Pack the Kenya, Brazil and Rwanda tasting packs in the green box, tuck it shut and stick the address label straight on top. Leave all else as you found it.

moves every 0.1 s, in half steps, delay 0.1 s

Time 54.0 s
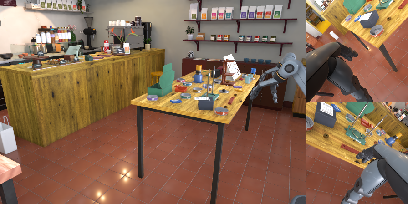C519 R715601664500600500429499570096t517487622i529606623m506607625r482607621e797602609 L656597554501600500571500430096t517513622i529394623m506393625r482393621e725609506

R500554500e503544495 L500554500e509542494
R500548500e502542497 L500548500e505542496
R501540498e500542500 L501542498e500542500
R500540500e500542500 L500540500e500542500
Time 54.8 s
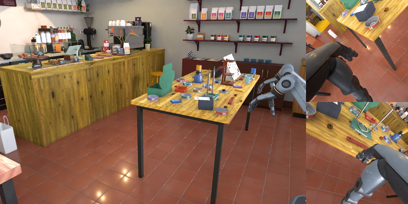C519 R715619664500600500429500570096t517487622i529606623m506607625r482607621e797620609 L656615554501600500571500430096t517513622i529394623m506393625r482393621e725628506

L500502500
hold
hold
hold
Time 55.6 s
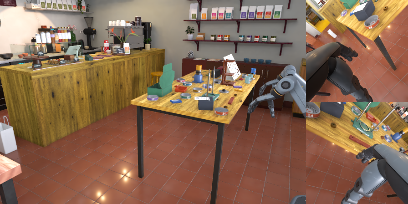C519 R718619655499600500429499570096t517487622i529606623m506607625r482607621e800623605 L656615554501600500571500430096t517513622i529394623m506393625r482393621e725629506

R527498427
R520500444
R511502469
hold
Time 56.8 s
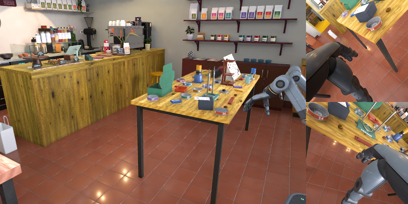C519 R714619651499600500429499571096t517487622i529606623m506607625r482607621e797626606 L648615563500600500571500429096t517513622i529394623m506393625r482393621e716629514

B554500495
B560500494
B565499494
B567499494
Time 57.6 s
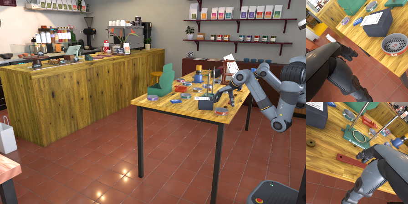C519 R679619692500600500431500573096t517487622i529606623m506607625r482607621e761626644 L610615606501600500569500427096t517513622i529394623m506393625r482393621e677629555

B559500495
B554500497
B546500498
B537500497
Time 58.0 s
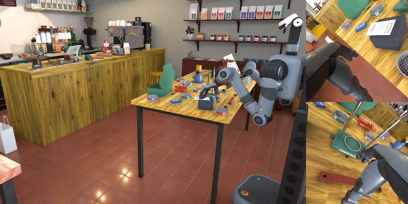C519 R664620710500600500432500574096t517487622i529606623m506607625r482607621e746626661 L594616624501600500568499426096t517513622i529394623m506393625r482393621e661629573

B528500497
B519500498
hold
hold
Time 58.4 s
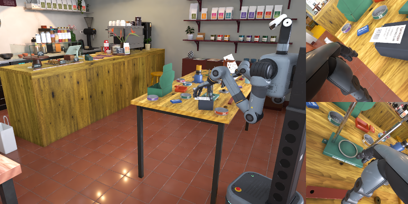C519 R659620717500600500433500574096t517487622i529606623m506607625r482607621e740626667 L589616632501600500567499426096t517513622i529394623m506393625r482393621e655629579

hold
hold
hold
hold
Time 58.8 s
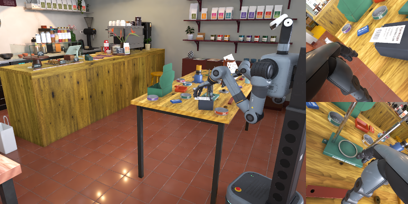C519 R660619716500600500433500574096t517487622i529606623m506607625r482607621e740626667 L589615631501600500567500426096t517513622i529394623m506393625r482393621e655629579

hold
hold
hold
hold
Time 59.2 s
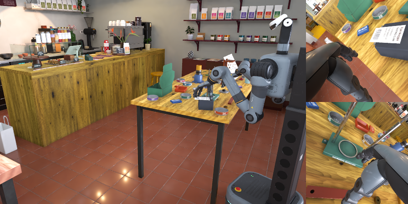C519 R660619716500600500433500574096t517487622i529606623m506607625r482607621e740626667 L589615631501600500567500426096t517513622i529394623m506393625r482393621e655629579

R517498525 L486500529500504500500t500499500i500501500m500502500r500502500e463502498
R537496553500498500500 L468498560500510500500t500493502i499507501m500507500r501507500e421500496
R554498578 L452496588500514500500t500489502i499509501m500512500r501512500e386492495
R563498594500498500500 L444496607502516501500m500512500r501511500e366478496
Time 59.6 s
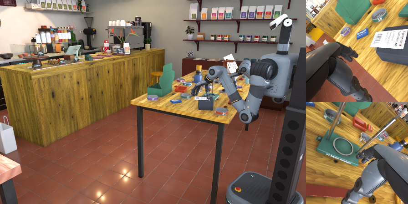C519 R666619726500600500432500573096t517487622i529606623m506607625r482607621e743624669 L583615642501600500562499422091t517507623i528401625m506400625r483400621e641628579

R568496600500498500500 L441496612502516501500t500494500i499506500m500505500r500505500e369466507
R570492601500498500500 L438496613502516501500t500497500i500504500m500503500r500503500e398460536
R568494600500498500500 L441496612502518501500
R570494601501498498500 L443496616502518501500t500490501i500506501m500505500
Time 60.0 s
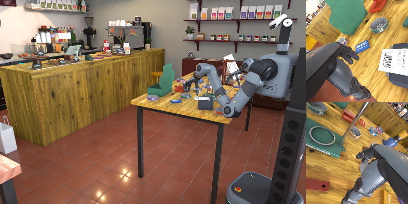C519 R681618747500600499431500572096t517487622i529606623m506607625r482607621e747621676 L571615666501600499552499414078t517501624i528406625m506406625r483406621e618620586

R570494601501498498500 L443496616502518501500t500498500i500502500m500501500
R570494601500498500500 L442496615503518502500t500493500i500505500m500502500
R568494600502498501500 L442498615503518502500t500504499i500498500m500498500
R568494600503498499500 L444496611502518501500i500497500
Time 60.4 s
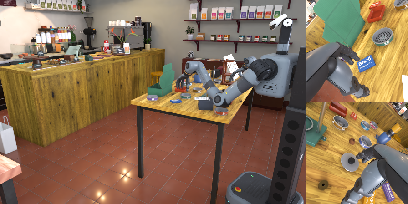C519 R696616769500600499429500571096t517487622i529606623m506607625r482607621e750614686 L558615691500600499540499408069t517495624i527411625m506408625r483407621e607606602

R570494598501498498500 L452496595502514501500
R568494597500498500500 L463496574503512502500
R557494581502498501500 L481498540
R546494561503498499500
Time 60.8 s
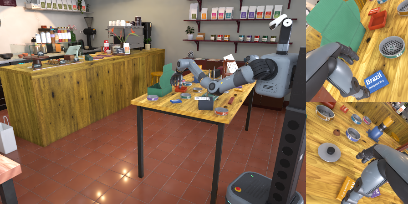C519 R711615791500600499428500569096t517487622i529606623m506607625r482607621e751604697 L550615707500600499532499405075t517499623i528407625m506407625r483407621e602592614

R524496533
hold
L500502500
hold
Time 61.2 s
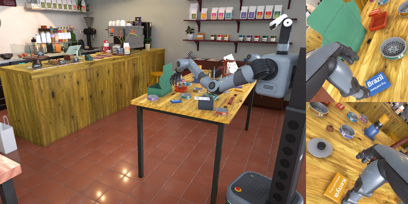C519 R713615794500600500427500569096t517487622i529606623m506607625r482607621e751601700 L550615707500600500532500405076t517499623i528407625m506407625r483407621e602592614

hold
R501500498
hold
R501500498
hold
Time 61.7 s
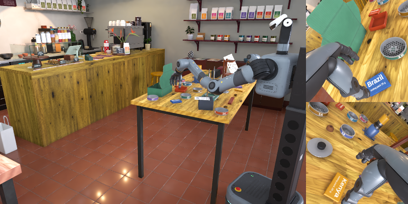C519 R713615794500600500428500569096t517487622i529606623m506607625r482607621e751602700 L550615707500600500532500405076t517499623i528407625m506407625r483407621e602593614

hold
R499536494 L502538501
R498574492500502500500 L503576499500502500500
R498590492500504500500 L502594497
R497582493 L501586498500502500500
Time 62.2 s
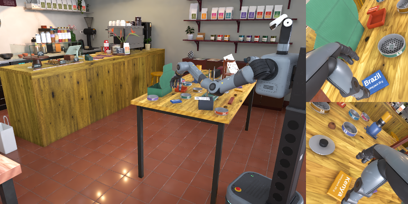C519 R713625793500600500428500570096t517487622i529606623m506607625r482607621e751606695 L551625707500600500531500405076t517499623i528407625m506407625r483407621e604597612

R497574493500502500500 L501578498
R499564494 L501566498t500498500i500502500m500502500r500502500
R499552497 L501552498t500495500m500501500
R501542498 L500542500t500499500i500501500m500502500e495502490
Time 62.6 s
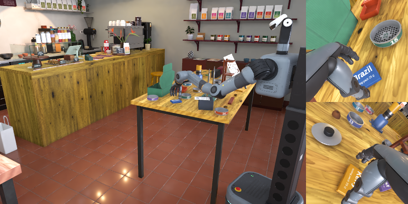C519 R713641792500600500429500571096t517487622i529606623m506607625r482607621e750610691 L551642706500600500530500405073t517498623i528408625m506408625r483408621e607599611

R500530500 L498532499i500501500e492500490
R500522500 L497522498t500501500
R500512500 L500512500
hold
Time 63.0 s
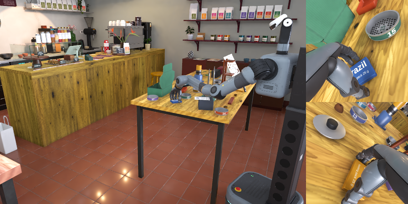C519 R713646792500600501429499571096t517487622i529606623m506607624r482607621e750611691 L551647706500600500530500405072t517497624i528409625m506409625r483409621e606599610

hold
hold
hold
hold
R500504500t500504501i500496501m500494500r500495500 L500504500t500495500i500504500m500505500r500505500
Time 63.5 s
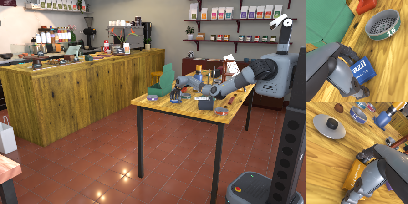C519 R713646792499600501429499571096t517487622i529606623m506607624r482607621e750611690 L551647706500600500530500405072t517497624i528409625m506409625r483409621e606599610

hold
R500502500i500496501r500495500 L501504503t500495500i500504500m500505500r500505500
Rt500506501i499494500m500493501r500495500 Lt500495500i500504500m500505500r500505500
Rt500508501m500493501r500495500 L500500500t500495500i500504500m500505500r500505500
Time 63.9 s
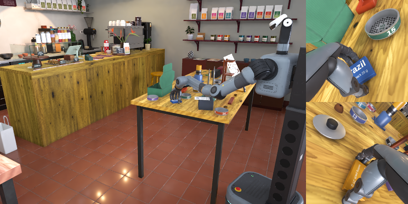C519 R713646792500600501429499571093t517492623i528600625m506604624r483601621e750611691 L551648706500600500530500405061t517492624i527414625m506414625r484414621e606599610

Ri500495500m500493501r500495500 Lt500495500i500505500m500505500r500505500
Rt500505500i500495500m500494501r500495500 Lt500496500i500505500m500505500r500505500
R501502498t500499500i500499501m500494501r500495500 L500500500t500496500i500505500m500505500r500505500
Rr500501500 Lt500501500i500505500m500500499r500505500
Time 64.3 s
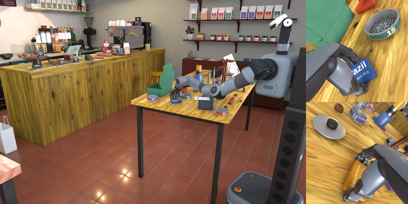C519 R713646792500600501429499571084t517497623i528596625m506600624r483595621e750611691 L551648706500600500530500405053t517489624i527419625m506419625r484420621e606599610

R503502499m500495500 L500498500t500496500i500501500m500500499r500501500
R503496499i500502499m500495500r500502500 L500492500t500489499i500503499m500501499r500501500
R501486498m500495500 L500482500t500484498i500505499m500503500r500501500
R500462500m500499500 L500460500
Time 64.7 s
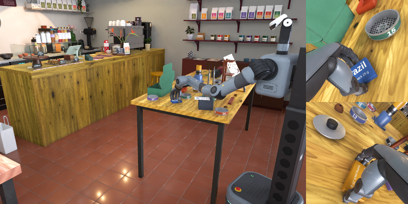C519 R713645792500600500429500571084t517495624i528597625m506595624r483597621e750611691 L551646706500600500530500405052t517487623i527419624m506419624r484420621e606599610

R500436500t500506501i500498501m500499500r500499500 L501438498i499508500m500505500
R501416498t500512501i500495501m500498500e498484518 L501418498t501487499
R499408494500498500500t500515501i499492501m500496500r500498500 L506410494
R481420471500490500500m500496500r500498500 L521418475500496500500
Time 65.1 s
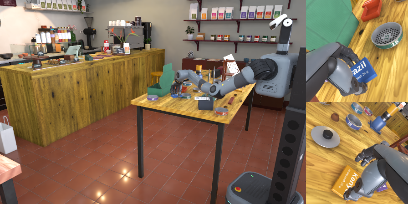C519 R713628791500600500429500570071t517505625i528593625m506593624r483596621e750608694 L551630706500600500530500405051t517487623i527420625m506420624r484420621e603597610

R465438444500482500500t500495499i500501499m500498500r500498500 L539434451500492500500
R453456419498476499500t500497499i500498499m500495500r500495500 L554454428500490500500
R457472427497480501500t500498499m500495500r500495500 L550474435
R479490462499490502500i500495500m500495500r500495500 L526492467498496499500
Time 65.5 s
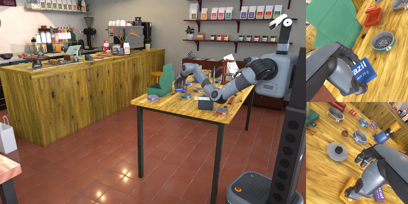C519 R704618777500600500419500559067t517505624i527590625m506588624r483592621e752610691 L561619694499600501536501407051t517487623i527420625m506420624r484420621e606607600

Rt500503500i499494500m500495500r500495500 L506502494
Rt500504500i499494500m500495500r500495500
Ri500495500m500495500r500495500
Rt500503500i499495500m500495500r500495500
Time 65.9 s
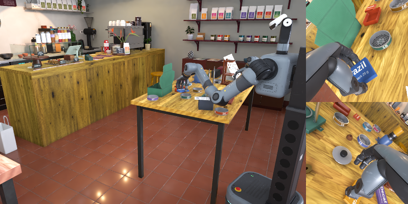C519 R704618777500600500419500558057t517509624i527583625m506582625r484586621e752610690 L562620693500600500537500407051t517487623i527420625m506420624r484420621e606607599

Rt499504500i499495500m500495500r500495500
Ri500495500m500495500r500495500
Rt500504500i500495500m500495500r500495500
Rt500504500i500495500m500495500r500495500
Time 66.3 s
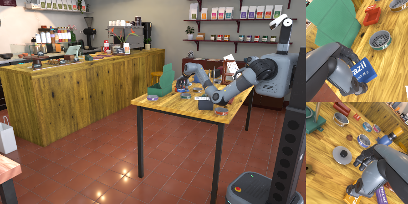C519 R704618777500600500419500558047t517513624i526577625m506576625r484580621e752610690 L562620693500600500536500407051t517487623i527420625m506420624r484420621e606607599

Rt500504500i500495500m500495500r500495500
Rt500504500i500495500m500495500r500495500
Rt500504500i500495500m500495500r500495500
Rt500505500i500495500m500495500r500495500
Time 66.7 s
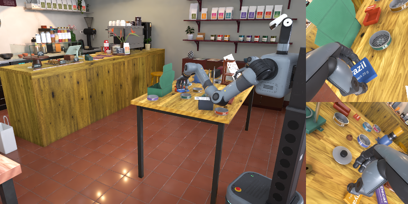C519 R704618777500600500419500558037t517518624i526571625m506570625r485574621e752610690 L562619693500600500536500407051t517487623i527420625m506420624r484420621e606607599

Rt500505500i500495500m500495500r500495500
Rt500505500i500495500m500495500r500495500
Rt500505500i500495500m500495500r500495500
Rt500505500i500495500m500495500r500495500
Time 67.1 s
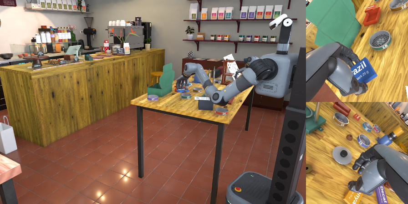C519 R704618777500600500419500558023t517524624i525565625m506563625r486567621e752610690 L562619693500600500536500407051t517487623i527420625m506420624r484420621e606607599

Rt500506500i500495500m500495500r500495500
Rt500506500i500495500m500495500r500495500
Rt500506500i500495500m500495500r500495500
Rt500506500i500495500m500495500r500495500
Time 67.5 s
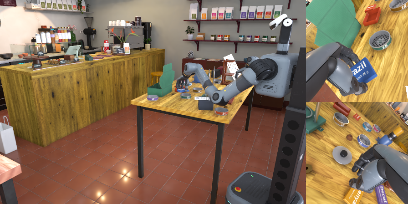C519 R704618777500600500419500558012t517530624i525559625m506558625r486562621e752610690 L562620693500600500536500407051t517487623i527420625m506420624r484420621e606607599

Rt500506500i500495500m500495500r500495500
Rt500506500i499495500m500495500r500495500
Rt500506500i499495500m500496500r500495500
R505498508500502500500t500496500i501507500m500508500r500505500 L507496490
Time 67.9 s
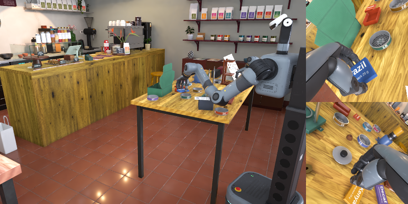C519 R704618777500600500419500558000t517537624i524554625m506552625r487556621e752610690 L562620693500600500536500407051t517487623i527420625m506420624r484420621e606607599

R515496522500508500500t500489499i501516500m500516500r499508500 L520490470500496500500
R524490537500516500500t500483499i502517500m500521500r499514500 L534482448500494500500
R533488552500522500500t500482500i502519500m500519500r499515500 L549476429500492500500
R535488556501524498500t500481500i502518500m500518500r498518500 L555474419500492500500
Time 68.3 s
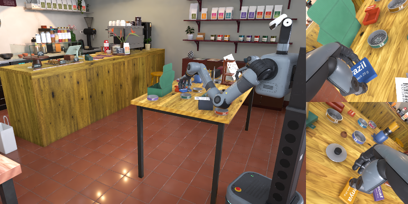C519 R708617784500600499425500567033t517522623i526571625m506572625r485569621e751607694 L569616683500600500540500408051t517487623i527420625m506420624r484420621e610613592

R529490550503520499500t500481500i502519500m500518500r498521500 L558474416500492500500
R519492534502514501500t500481500i502518500m500518500r498517501 L553474422498492499500
R509496515t500483500i502517500m500518500r498517499 L544478436498492499500
R502498504501502498500t500483498i502517498m500518499r498518500 L531486456
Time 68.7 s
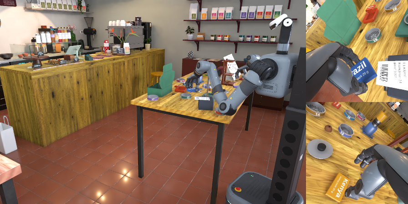C519 R713615792499600500433499574079t517500624i528595625m506595625r483591622e751604697 L580610667499600501546501411051t517487623i527420625m506420624r484420621e616619583

R500500500t500488498r499513499 L514494478
hold
Rm500502500r500504500
Rt500499500
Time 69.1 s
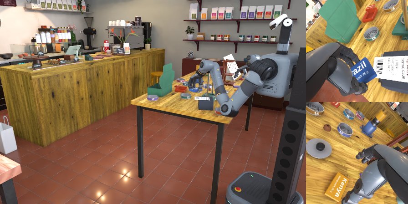C519 R713615792500600500433500574096t517488622i529606623m506607624r482605621e751604697 L581610664500600500546500411051t517487623i527420625m506420624r484420621e617620582

hold
hold
hold
R498546496
R497590491499502502500
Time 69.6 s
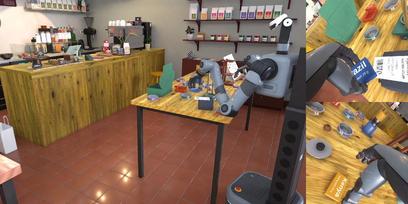C519 R713618792500600500433500574096t517487622i529606623m506607624r482607621e751605696 L581610664500600500546500411051t517487623i527420625m506420624r484420621e617620582

R498606492
R499596494500502500500
R498580496
R499564497
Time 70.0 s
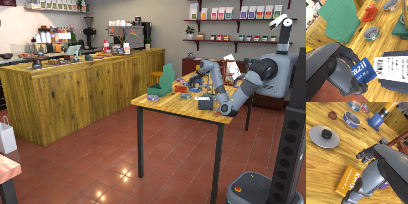C519 R712639790500600500434500575096t517487622i529606623m506607624r482607621e750611690 L581610664500600500546500411051t517487623i527420625m506420624r484420621e617620582

R499546497
R501532498
R500516500
hold
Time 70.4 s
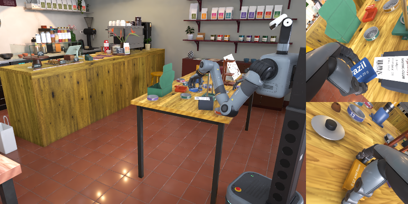C519 R712646790499600501434499575096t517487622i529606623m506607624r482607621e750613688 L581609664500600500546500411051t517487623i527420625m506420624r484420621e617620582

hold
hold
R500504500t500504501i499491501m500494500r500495500
R500502500
Ri499492501
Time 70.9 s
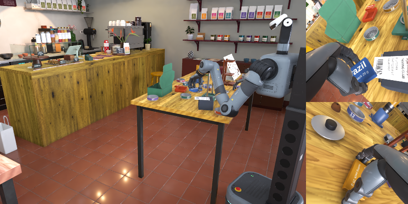C519 R712646790499600501434499575095t517490623i528598624m506605624r482603622e750613688 L581610664500600500546500411051t517487623i527420625m506420624r484420621e617620582

Rt500506501i499494500m500493501r500496500
R501500498t500508501i499494500m500493501
Ri499494500m500493501r500496500
Rt500500501i500499500m500494500r500496500
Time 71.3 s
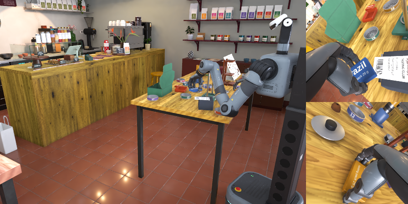C519 R712646790499600501434499575084t517496623i528594624m506600624r483599621e750613688 L581610664500600500546500411051t517487623i527420625m506420624r484420621e617620582

Rt500499500m500494500
Rr500496500
R501500498m500494501r500496500
R501494498m500494500r500496500
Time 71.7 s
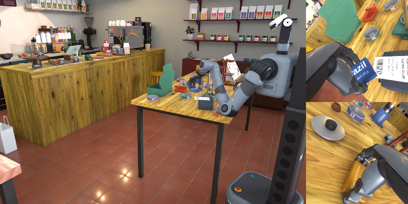C519 R712645790500600500434499575084t517494623i528594624m506595624r483594621e750613688 L581610664500600500546500411051t517487623i527420625m506420624r484420621e617620582

R502484501r500501500
R501460503t500504501i500497501m500501500r500501500
R500436500t500510502i500495501m500500501r500500499
R498416499t500515502i499492500m500498500r500499500
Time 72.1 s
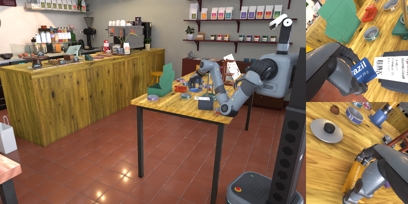C519 R712638790500600500434500575082t517494624i528593625m506594625r483594621e751611690 L581610664500600500546500411051t517487623i527420625m506420624r484420621e617620582

R496408495500498500500t500515502i499491500m500495500
R479416467500488500500r500497500 Lt502486499i500507499m500505499
R460434433498476499500t501513502r500497500e501506491
R444454406497468501500
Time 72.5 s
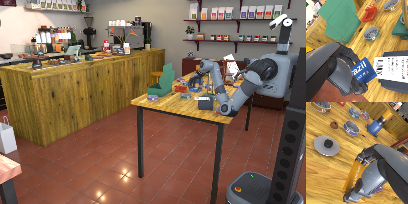C519 R708621783500600500428500569080t516496624i528592624m506593625r483594621e752610691 L581610664500600500546500411051t518487624i527420625m506420624r485420621e617620582

R435466395499466502500
R429472389500466500500
R429474386498466499500
R430476387497466501500
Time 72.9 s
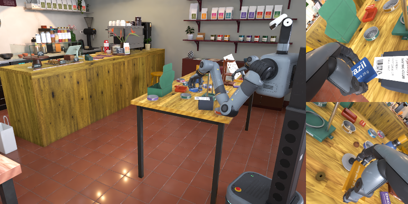C519 R694614760501600501413500549080t516496624i528592624m506593625r483594621e752614685 L581610664500600500546500411051t518487624i527420625m506420624r485421621e617620582

R429474386497466501500
R430472385497466501500
R433470387499466502500e504500501
R433470387499466502500e506494509
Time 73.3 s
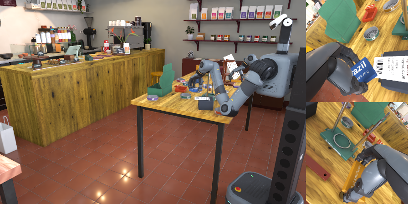C519 R679608736500600501404500526080t516496624i528592624m506593625r483594621e751616683 L581610664500600500546500411051t518487624i527420625m506420624r485421621e617620582

R436472389497466501500e513482520
R445474404497472501500e505482522
R460480426497478501500e492492516
R477488459499486502500 Lt500486499i500507500
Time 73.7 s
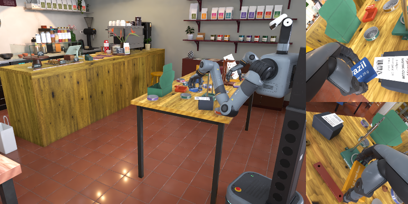C519 R668602716501600500400501506080t516496624i528592624m506593625r483594621e752613687 L581610664500600500546500411051t518487624i527420625m506420624r485421621e617620582

R491496485
hold
hold
hold
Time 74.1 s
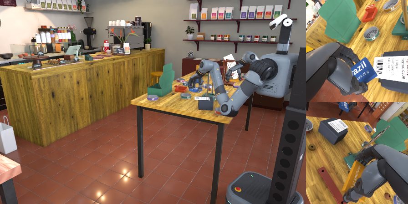C519 R667602714500600500400500504080t516496624i528592624m506593625r483594621e751613687 L581610664500600500546500411051t518487624i527420625m506420624r485421621e617620582

hold
R499500502
R499500502
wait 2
B500500502
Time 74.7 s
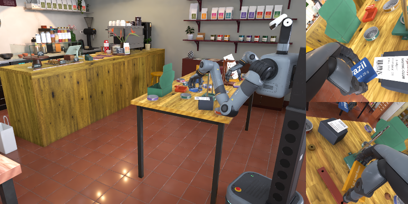C519 R666602714500600500400500504080t516496624i528592624m506593625r483594621e751613687 L581610664500600500546500411051t518487624i527420625m506420624r485421621e617620582

B498500506
B496500514
L501498498 B494500522
R499498497 L501498496 B492500530
